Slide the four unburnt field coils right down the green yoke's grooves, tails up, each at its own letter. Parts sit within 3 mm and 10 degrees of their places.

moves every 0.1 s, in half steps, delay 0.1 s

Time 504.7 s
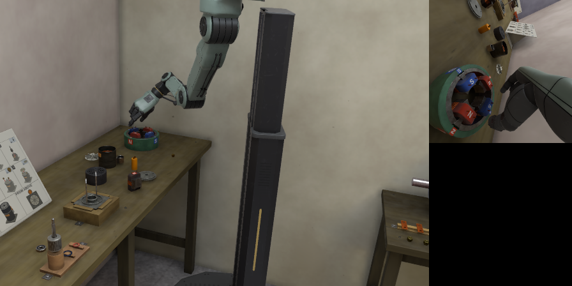C521 R418677773453584528451501413047t519512648i519601650m508553585r487548577e487626706

R537452448r500500501
R541452441499500502500r500500501
R542456444
R538464450499500502500
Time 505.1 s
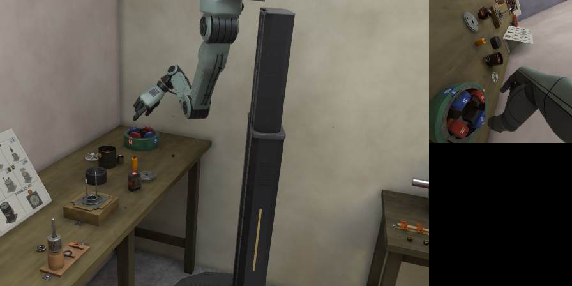C521 R426666761452583529450502413048t520511648i519602650m508552589r487548579e493634695

R526476462
R516486477
R506494490498500499500
R501498498
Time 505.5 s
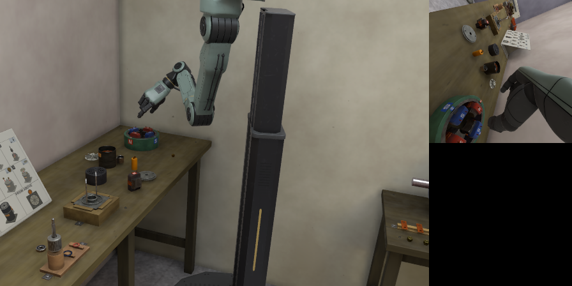C521 R432660753452582530450502413048t520511648i519602650m508552589r487548580e497637688

R500500500
hold
hold
hold
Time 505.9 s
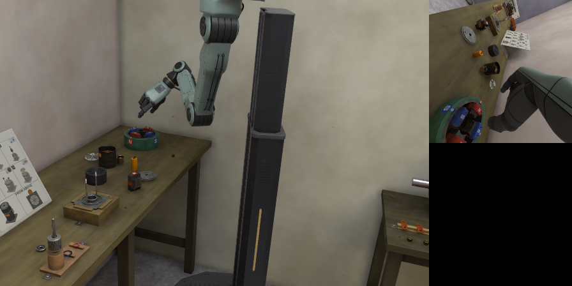C521 R432660753452583529450501413048t520511648i519602650m508552589r487548580e497637688

hold
hold
hold
hold
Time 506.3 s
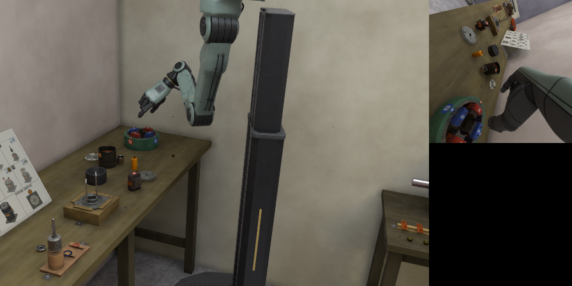C521 R432660753452583529450501413048t520511648i519602650m508552589r487548580e497637688

hold
hold
hold
hold
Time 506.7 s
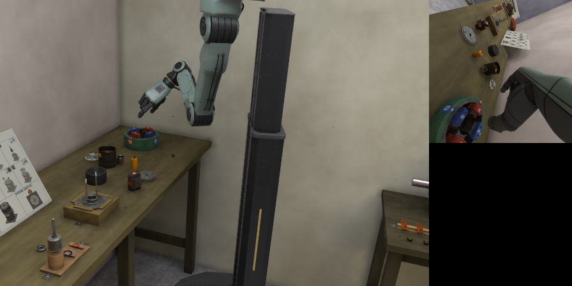C521 R432660753452583529450501413048t520511648i519602650m508552589r487548580e497637688

done
